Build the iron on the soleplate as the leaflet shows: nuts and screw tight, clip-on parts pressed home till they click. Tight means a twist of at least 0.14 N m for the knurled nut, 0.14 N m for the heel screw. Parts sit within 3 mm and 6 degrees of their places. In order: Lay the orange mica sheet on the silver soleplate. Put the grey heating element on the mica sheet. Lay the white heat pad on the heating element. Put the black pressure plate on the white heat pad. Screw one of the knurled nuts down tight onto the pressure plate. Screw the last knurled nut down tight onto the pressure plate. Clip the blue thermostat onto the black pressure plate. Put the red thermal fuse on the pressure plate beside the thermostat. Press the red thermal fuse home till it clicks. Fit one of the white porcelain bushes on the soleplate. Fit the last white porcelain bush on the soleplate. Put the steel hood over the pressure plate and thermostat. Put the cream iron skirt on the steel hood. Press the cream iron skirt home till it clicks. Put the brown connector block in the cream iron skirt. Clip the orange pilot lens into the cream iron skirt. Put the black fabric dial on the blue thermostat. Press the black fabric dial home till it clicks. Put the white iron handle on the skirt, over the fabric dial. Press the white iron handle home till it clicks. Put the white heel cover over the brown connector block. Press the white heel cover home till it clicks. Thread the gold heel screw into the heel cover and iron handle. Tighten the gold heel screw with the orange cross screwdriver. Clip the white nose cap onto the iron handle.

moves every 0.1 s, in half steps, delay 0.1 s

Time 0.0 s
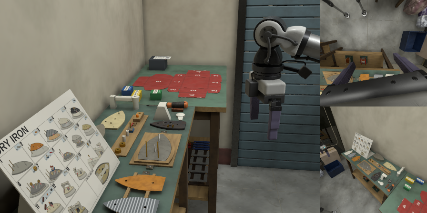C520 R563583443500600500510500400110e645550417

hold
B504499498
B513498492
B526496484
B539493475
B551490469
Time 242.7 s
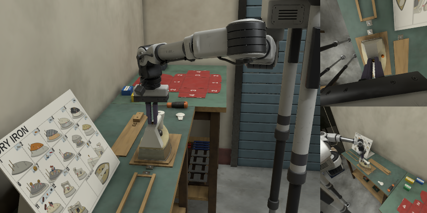C520 R493610518501600500401501514008e552529454

R498500500500544502500
R498500500500578500500
R498500500500604500500
R498500500502620500500
R498500500502624500500
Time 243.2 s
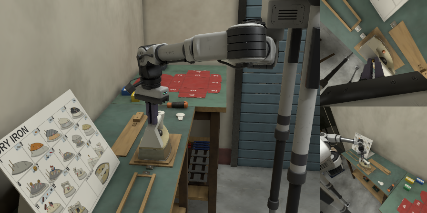C520 R493610518501600499426501567008e552532454

R498500500502622500500
R498500500502622502500e505528491
R498500500502624502500
R498500500500624500500
R498500500500622500500
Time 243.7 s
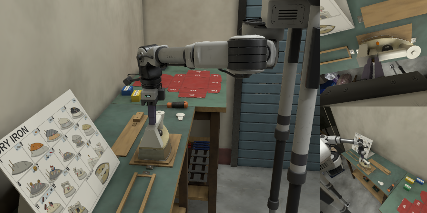C520 R493610518501600500526499597008e553538452

R498500500502622500500
R500500500502624500500
R500500500502624500500
R500500500502622500500
R498500500502622500500
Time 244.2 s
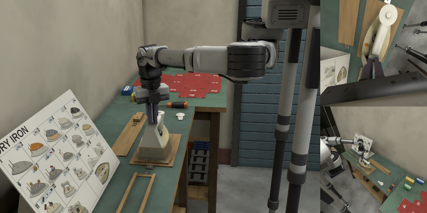C520 R493610518501600500597499522008e552541451

R498500500502624500500e498520498
R500500500500624500500
R500500500500622500500
R500500500502622500500
R500500500502624500500
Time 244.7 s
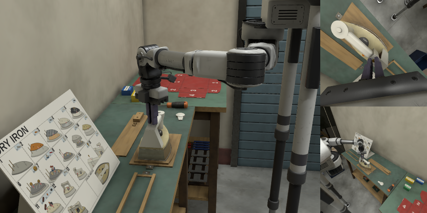C520 R493610518501600500565499424008e552545451

R500500500502624500500
R498500500500622500500
R498500500500620500500
R500500500500604500500
R500500500502580500507e500514500
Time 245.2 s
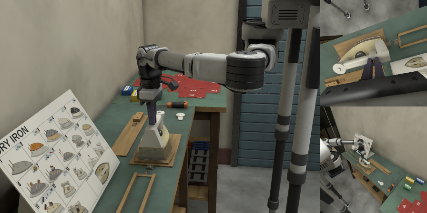C520 R493610518501600499465500406008e552548451

R500500500502546500500
R500500500500518500500
hold
R500500500500500500500
hold
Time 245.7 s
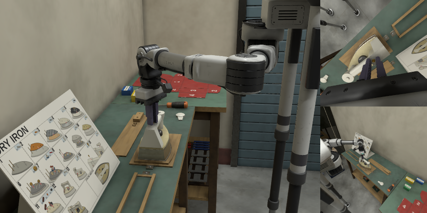C520 R493610518501600499440500420015e552549451

hold
hold
R500500500500476500500
R500500500500448500500
R500500500500416500500
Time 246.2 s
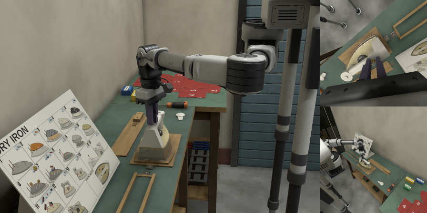C520 R493610518501600500449500414015e552549451

R500500500500392500500
R500500500498380500500
R500500500498378500500e500492500
R500500500500378500500
R500500500500376500500
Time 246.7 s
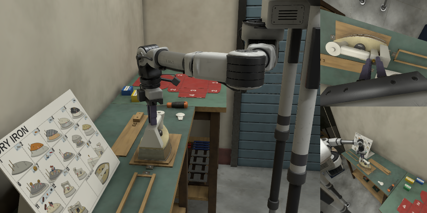C520 R493610518501600500542499409015e552547451

R500500500500376500500
R500500500498378500500
R500500500498378500500
R500500500500376500500e500492502
R500500500500376502500
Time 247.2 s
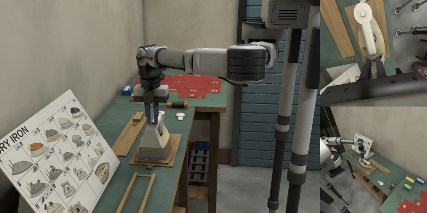C520 R492610518501600500600499495015e552543451

R500500500500376500500
R500500500500378500500
R498500500500378500500
R500500500498378500500
R500500500498376500500e497486505
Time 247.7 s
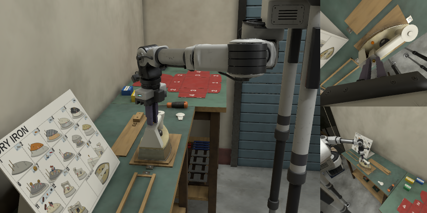C520 R492610518501600501551499586015e553540452

R500500502500376500500
R500500500500378500500
R500500498498378500500
R500500500498376500500
R500500500500376500500
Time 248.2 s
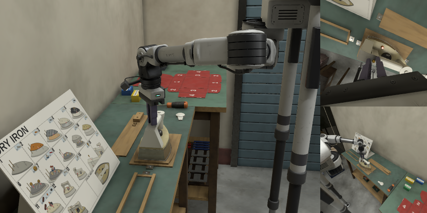C520 R492610518501600500448501585015e552535453

R500500500500382502500e501480506
R500500500500402500500
R500498500500428500492
R500500500500460500500
R500500500
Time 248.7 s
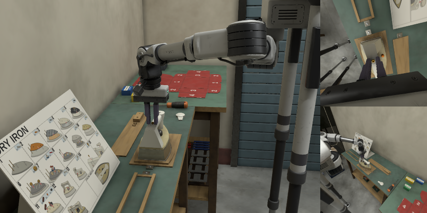C520 R492610518501600500401501517015e552530454

hold
R500500500500500500500
hold
R498500500500504500500
R498500500500524500497
R498500500500550500500
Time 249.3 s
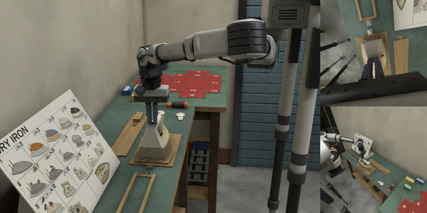C520 R493610518501600500401501515008e552529454

R498500500500584500500e499522494
R498500500500608500500
R498500500502620500500
R498500500502624502500
R498500500502624502500
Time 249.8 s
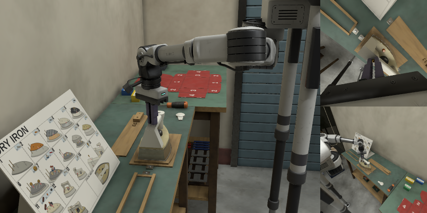C520 R493610518501600500437501578008e552534453

R498500500500624500500
R498500500500624500500
R500500500502624500500
R500500500502624500500
R498500500502622500500
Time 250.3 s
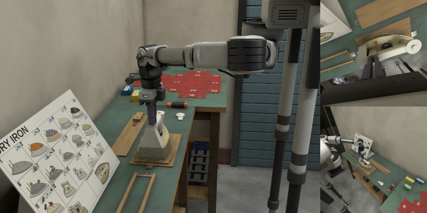C520 R493610518501600500540500592008e552538452

R500500500502622500500e503524493
R500500500502622500500
R500500500502624500500
R500500500500624500500
R500500500500624500500
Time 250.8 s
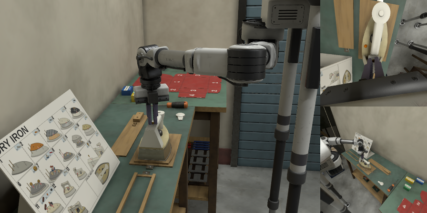C520 R493610518501600500600499508008e552543451

R498500500502622500500
R498500500502622500500
R500500500502622500500
R500500500500624500500
R500502500500624500500
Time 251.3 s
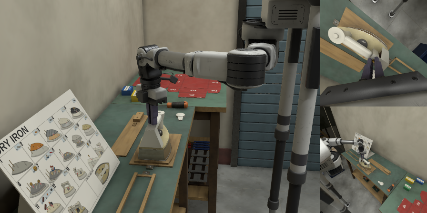C520 R493610518502600500553499415008e552546451

R498502500500624500500
R498502500502618500500e500520498
R498502500502598500500
R500500500500572500507
R500500500500540502500
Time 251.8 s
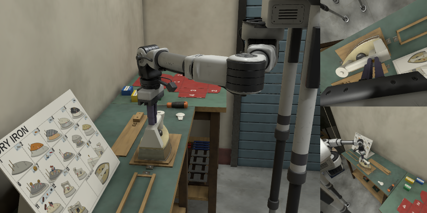C520 R493610518502600500456501410008e552549451

R498500500500516500500
hold
hold
hold
hold
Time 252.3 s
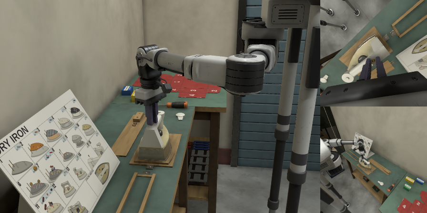C520 R492610518501600500440500420015e552549451

hold
R500500500500476500500
R500500500500448500500
R502500500500414500500
R500500500500392502500
R500500500498380500500
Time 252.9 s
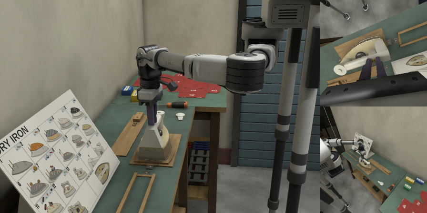C520 R493610518501600500479500402015e552549451

R500500500498378500500
R500500500500378500500
R500500500500376500500e502496500
R500500500500376500500
R500500500500378500500
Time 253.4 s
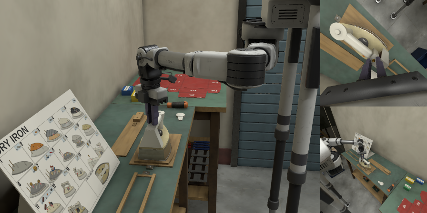C520 R492610518501600500577499436015e552546451

R500500500500378500500
R500500500498376500500
R500500500498376500500
R500500500500378500500
R500500500500378500500e504490499
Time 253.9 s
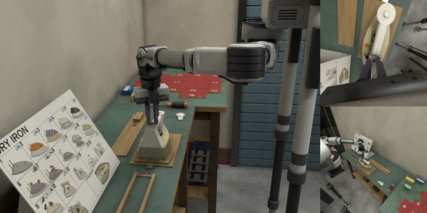C520 R492610518501600500593499538015e552542451

R500500500500376500500
R500500500498376500500
R500500500498378500500
R500500500500378502500
R500500500500378502500e502488502
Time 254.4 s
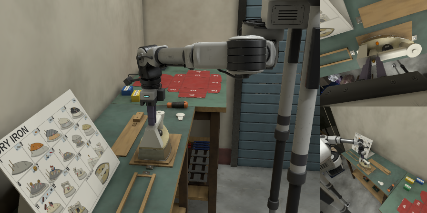C520 R492611518501600500510500599015e552538452

R500498500500376500500
R500500500500376500500
R500500500498376500500
R500500500498382500500
R500500500500402500500
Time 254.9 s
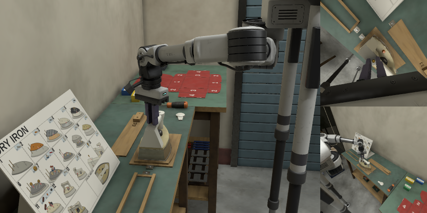C520 R493610518500600500416501555015e553533453

R500500500500428500492
R500500500500460500500
hold
R500500500500498500500
hold
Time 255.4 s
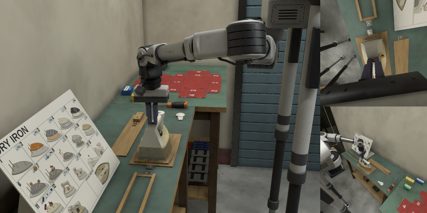C520 R493610518501600500401501514008e552530454

hold
R498500500500504500497
R498500500500524500500
R498500500500550500500
R498500500500584500500e503522491
R498500500502608500500
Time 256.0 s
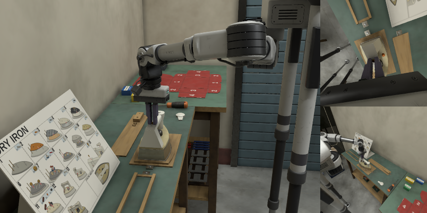C520 R493610518501600499407501536008e552530454

R498500500502622500500
R498500500502624500500
R498500500500624500500
R498500500500624500500
R498500500502624502500
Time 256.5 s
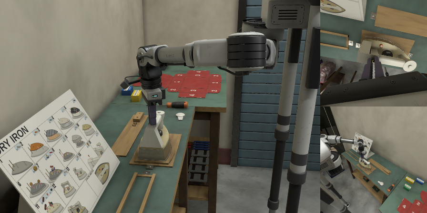C520 R493610518501600499486501599008e552536452

R498500500502624500500
R498500500502624500500
R498500500502624500500e499524496
R500500500502622502500
R500500500500622502500
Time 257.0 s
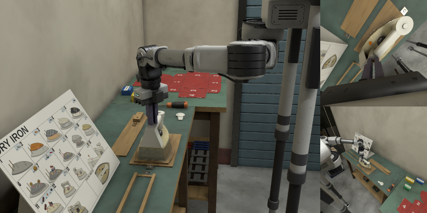C520 R493610518501600500581499558008e552541451

R500500500500624500500
R498500500500624500500
R498500500502622500500
R500500500502622500500
R500500500500624500500
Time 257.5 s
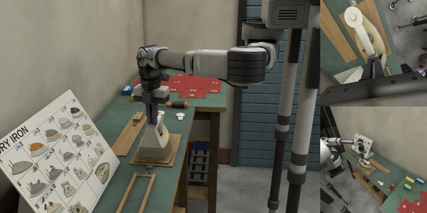C520 R493611518501600500590499455008e552544451

R500500500500624500500e496518501
R500500500500622500500
R500502500502622500500
R500502500502624500500
R498502500500620500500
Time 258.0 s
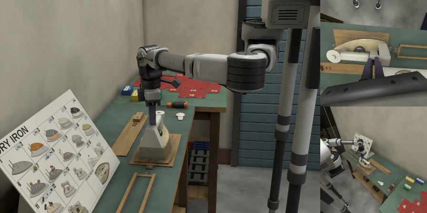C520 R493611518501600500502500400008e552548451

R498500500500598500500
R500500500500572500507
R500500500500540500500
hold
R498500500500502500500
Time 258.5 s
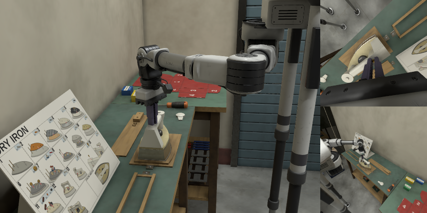C520 R493611518501600500440500420011e552549451

hold
R500500500
hold
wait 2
R500500500500476500500
R500500500500448500500
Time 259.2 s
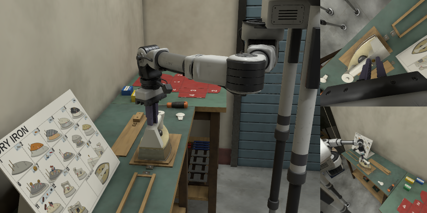C520 R492611518501600500441500419015e552549451

R500500500500416500500
R500500500500392500500e498498502
R500500500500380500500
R500500500500378500500
R500500500498378500500
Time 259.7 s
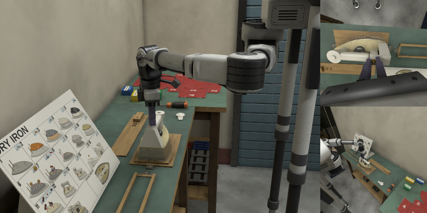C520 R492611518501600500522500402015e552548451

R500500500500376500500
R500500500500376500500
R500500498500376500500e502494500
R500500500500378500500
R500500500500378500500
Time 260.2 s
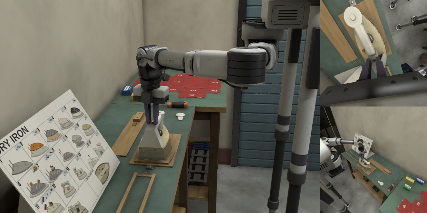C520 R492610518501600500597499474015e552545451

R500500500498378500500
R500500500498378500500
R500500500500376500500
R500500500500376500500
R500500500500378500500
